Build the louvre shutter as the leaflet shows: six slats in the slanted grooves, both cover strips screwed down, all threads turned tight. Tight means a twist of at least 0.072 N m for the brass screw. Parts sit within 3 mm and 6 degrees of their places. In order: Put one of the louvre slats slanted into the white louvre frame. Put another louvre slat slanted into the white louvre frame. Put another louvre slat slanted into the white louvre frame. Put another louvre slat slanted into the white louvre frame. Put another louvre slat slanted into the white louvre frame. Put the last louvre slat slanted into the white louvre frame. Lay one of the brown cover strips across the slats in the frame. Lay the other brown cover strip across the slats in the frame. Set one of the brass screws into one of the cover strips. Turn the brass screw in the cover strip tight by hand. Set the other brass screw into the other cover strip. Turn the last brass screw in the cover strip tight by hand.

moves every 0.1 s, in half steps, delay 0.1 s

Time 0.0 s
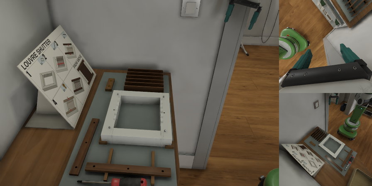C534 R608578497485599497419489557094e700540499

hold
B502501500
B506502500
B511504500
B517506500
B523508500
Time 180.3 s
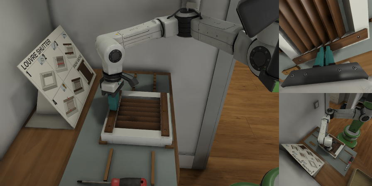C534 R479640428500600500451500413008e548569471

R500500500500614500500e503510501
R500500500500614500500
R500500500500614500500
R500500500500614500500
R500500500500614500500
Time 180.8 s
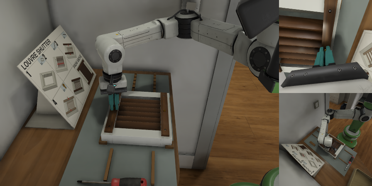C534 R479640428500600500400500499008e548571471

R500500500500614500500e505512502
R500500500500614500500
R500500500500616500500
R500500500500614500500
R500500500500614500500
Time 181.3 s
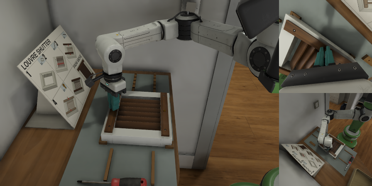C534 R479640428500600500449500586008e549573471

R500500500500614500500
R500500500500614500500e502514499
R500500500500614500500
R500500500500614500500
R500500500500614500500
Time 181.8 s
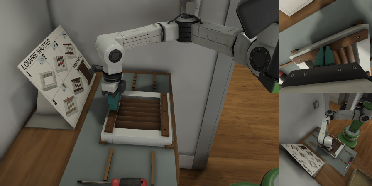C534 R479640428500600500548500588008e549575471

R500500500500614500500
R502500499500614500500e498516496
R502500499500616500500
R500500500500616500500
R500500500500610500500
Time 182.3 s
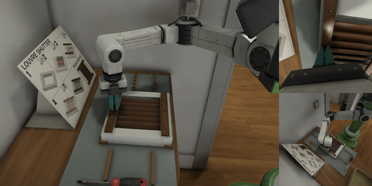C534 R479640428500600500599500513008e549578471

R500500500500590500500
R500500500500564500500
R500500500500536500500
hold
hold
